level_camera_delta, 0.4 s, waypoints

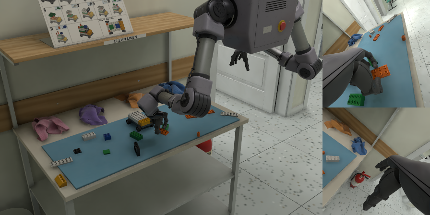R 436 698 1920, 0 100 0, -60 0 80, 96, tips 15 -12 123, 26 105 124, 5 106 125, -16 106 122, -40 102 103. L -13 872 1497, 3 100 1, -36 2 -93, 15, tips 15 -25 109, 23 -65 110, 5 -45 64, -12 -42 57, -28 -39 52. Base. Camera 935, -1 44 90, 100 1 0

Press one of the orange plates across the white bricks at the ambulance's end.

R500500500 L446482572499449496485t501495498i500506498m500500500r500500501l500500500 B500500500
